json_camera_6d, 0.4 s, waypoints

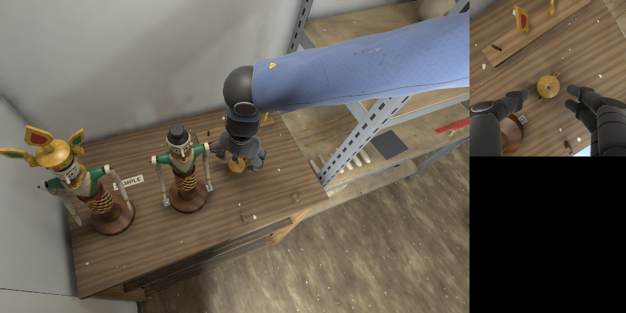R 8 9 833, -4 34 94, 96 26 -5, 67, tips 0 -46 177, 15 44 178, -15 44 178. Base. Camera 801, 9 -49 -87
{"arm": {"position": [0.008, 0.009, 0.833], "rotation": [0.265, -0.902, 0.341, 0.963, 0.263, -0.055], "gripper": 0.067, "thumb": [0.000, -0.046, 0.177], "index": [0.015, 0.044, 0.178], "middle": [-0.015, 0.044, 0.178]}, "base": [0.000, 0.000, 0.000]}

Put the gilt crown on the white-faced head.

{"arm": {"position": [0.007, 0.024, 0.882], "rotation": [0.380, -0.865, 0.328, 0.925, 0.362, -0.118], "gripper": 0.068, "thumb": [0.000, -0.045, 0.177], "index": [0.015, 0.044, 0.178], "middle": [-0.015, 0.044, 0.178]}, "base": [0.000, 0.000, 0.000]}
